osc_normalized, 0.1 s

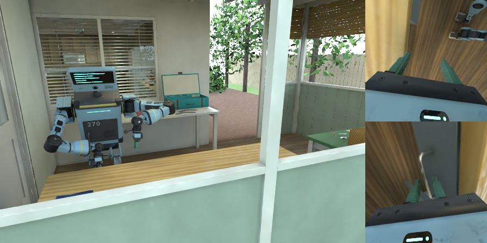R 386 -39 716, 61 0 -79, 79 -1 61, 30. L 344 240 872, 11 -11 -99, -99 0 -11, 80. Base. Camera 2086 32 1547, -91 31 -26, 32 95 -2

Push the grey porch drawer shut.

[-0.040, 0.001, 0.044, 0.000, 0.000, 0.000, 0.44, 0.000, 0.000, 0.000, 0.000, 0.000, 0.000, -0.45, 0.000, 0.000, 0.000]
